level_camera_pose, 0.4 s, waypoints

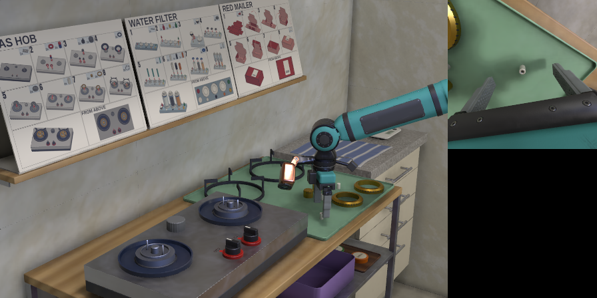R 292 784 1819, 0 100 0, 10 0 -100, 102. Camera 831, 0 31 95, 100 0 0
R573696705500600500510500400102

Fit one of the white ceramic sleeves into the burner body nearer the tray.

R573702705500600500510500400030
